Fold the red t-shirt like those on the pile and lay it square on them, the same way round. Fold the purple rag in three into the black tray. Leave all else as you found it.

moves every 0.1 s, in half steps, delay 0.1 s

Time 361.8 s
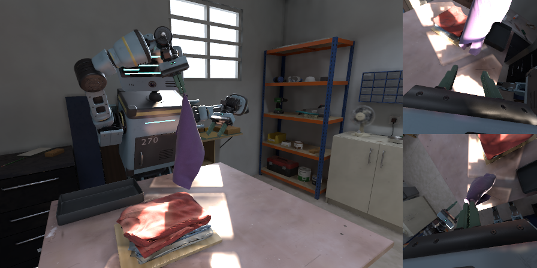C514 R483509460531595496406530482002e398490451 L514559491451563440422500563054e566536595

R503502495506534502500 L491498496501496498500
R503504495506534502500 L491498496500494500500
R503502495504536500500 L492498495500494500500
R505502496506534499500 L493498496501494498500
R506502494505534496500 L492498495501494498500
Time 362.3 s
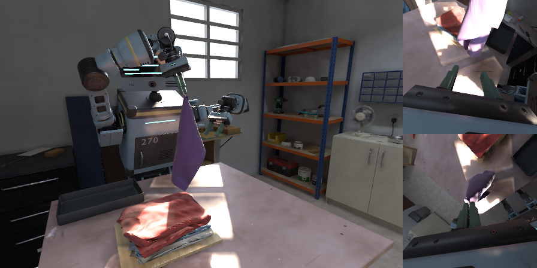C514 R484510458528596492405529516002e399489453 L511558490455564438419500559051e567534593

R504502493505534496500e506502499 L491500496502494501500
R503502495505534496500e507504497 L491500496502494501500
R506504494505536496500 L492498495501494498500
R505502496505536496500 L490498493501494498500
R503502495503534495500 L492498495501494498500
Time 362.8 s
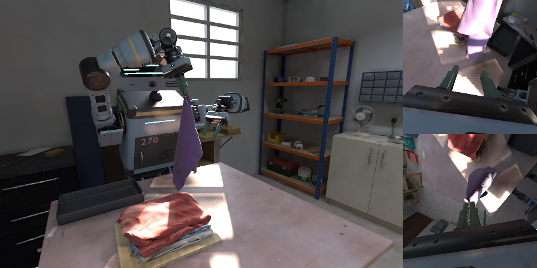C514 R485511457527595488415530544002e400489454 L509558488458565437416500555051e567533591

R504502493503534495500 L491498496500496500500
R504502493505536496500 L491500496500496500500
R505502496505536496500 L492500495501494498500
R505502496505534496500 L492498495501494498500
R503502495505534496500e503488514 L491498496500494500500
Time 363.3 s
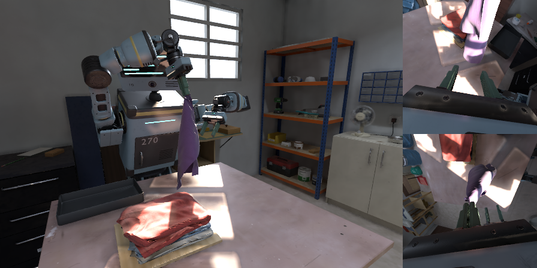C514 R486511456526595483437530571002e401487456 L507558487462566435414500550051e567531588

R503502495505534496500 L491498496500494500500
R503502495503532495500 L491498496503494499500
R503502495502528497500 L492500495
R502502497504522498500 L493500496500496500500
R503502499503516499500 L497500498
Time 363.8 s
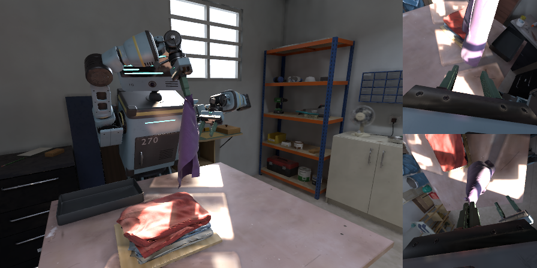C514 R487512454523595478464529589002e402485459 L504557486466567434411500546051e567528584

R500500500501510498500
hold
hold
hold
hold
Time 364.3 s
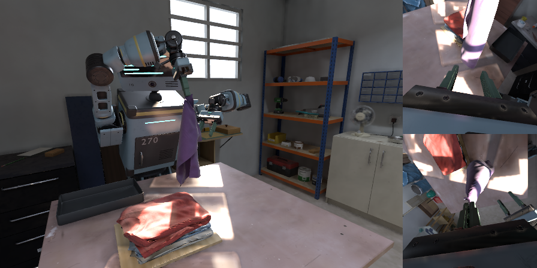C514 R487512454523595478470528591002e402484459 L503557485466567433411500545051e567528584

hold
hold
hold
hold
hold
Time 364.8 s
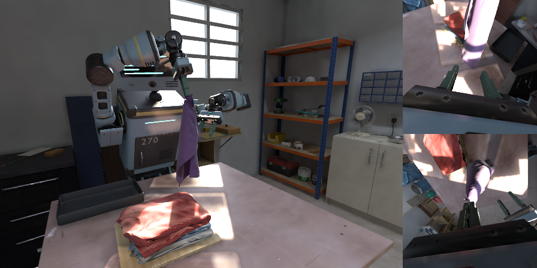C514 R487512454523595478470528591002e402484459 L503557485466567433411500545051e567528584

hold
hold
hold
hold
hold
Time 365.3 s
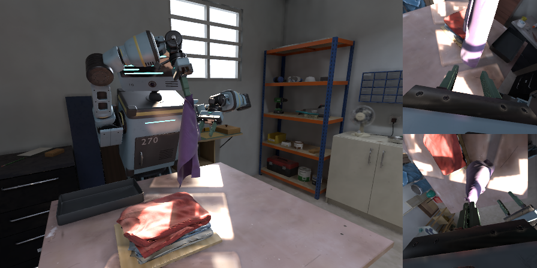C514 R487512454523595478470528591002e402484459 L503557485466567433411500545051e567528584

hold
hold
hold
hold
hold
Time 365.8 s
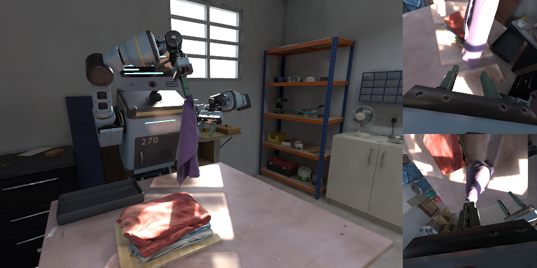C514 R487512454523595478470528591002e402484459 L503557485466567433411500545051e567528584

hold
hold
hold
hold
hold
